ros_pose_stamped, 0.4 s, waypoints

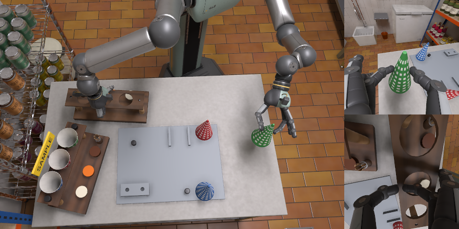R 276 -663 154, -8 6 -99, -84 53 10, 6, tips 0 -15 129, 23 83 143, 0 9 131, -23 89 140. L 710 -167 262, 61 -58 -54, -68 -73 1, 32, tips 0 26 145, 23 -87 141, 0 -24 147, -23 -86 140. Base. Camera 849 -661 1255, -34 19 -92, 49 87 1
right_pose: {position: {x: 0.2764, y: -0.6628, z: 0.1543}, orientation: {x: 0.485, y: -0.873, z: -0.047, w: 0.019}}
right_gripper: {position: 0.0058}
right_thumb: {thumb_x: 0.0000, thumb_y: -0.0146, thumb_z: 0.1288}
right_index: {index_x: 0.0230, index_y: 0.0834, index_z: 0.1428}
right_middle: {middle_x: 0.0000, middle_y: 0.0089, middle_z: 0.1309}
right_ring: {ring_x: -0.0230, ring_y: 0.0890, ring_z: 0.1401}
left_pose: {position: {x: 0.7099, y: -0.1668, z: 0.2619}, orientation: {x: 0.816, y: -0.322, z: 0.446, w: 0.179}}
left_gripper: {position: 0.0319}
left_thumb: {thumb_x: 0.0000, thumb_y: 0.0261, thumb_z: 0.1452}
left_index: {index_x: 0.0230, index_y: -0.0868, index_z: 0.1408}
left_middle: {middle_x: 0.0000, middle_y: -0.0236, middle_z: 0.1466}
left_ring: {ring_x: -0.0230, ring_y: -0.0865, ring_z: 0.1402}
base: {forward: 0.0000, left: 0.0000, turn_left: 0.000}

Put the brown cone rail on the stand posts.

right_pose: {position: {x: 0.2782, y: -0.6646, z: 0.1538}, orientation: {x: 0.485, y: -0.873, z: -0.046, w: 0.019}}
right_gripper: {position: 0.0000}
right_thumb: {thumb_x: 0.0000, thumb_y: 0.0000, thumb_z: 0.1193}
right_index: {index_x: 0.0230, index_y: 0.0796, index_z: 0.1447}
right_middle: {middle_x: 0.0000, middle_y: -0.0131, middle_z: 0.1142}
right_ring: {ring_x: -0.0230, ring_y: 0.0896, ring_z: 0.1399}
left_pose: {position: {x: 0.7097, y: -0.1667, z: 0.2626}, orientation: {x: 0.816, y: -0.322, z: 0.446, w: 0.177}}
left_gripper: {position: 0.0171}
left_thumb: {thumb_x: 0.0000, thumb_y: 0.0210, thumb_z: 0.1437}
left_middle: {middle_x: 0.0000, middle_y: -0.0161, middle_z: 0.1447}
left_ring: {ring_x: -0.0230, ring_y: -0.0872, ring_z: 0.1403}
base: {forward: -0.0001, left: -0.0003, turn_left: 0.000}
